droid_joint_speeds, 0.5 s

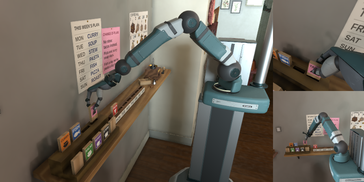R joints 59 40 89 6 40, 449 -578 153, 45 0 -89, 1 -100 0, 8, tips 15 36 124, 22 58 126, 5 59 126. Torso joints 669. Base. Camera 1191 -74 607, -86 -33 -39, -36 93 0

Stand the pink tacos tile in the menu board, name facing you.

[0.00, -0.29, 0.29, 0.00, 0.00, 1.00, 0.000, 0.000, 0.000, 0.000, 0.000, 0.000, 0.000, 0.000, 0.000, 0.000, 0.000, 0.000, 0.000]
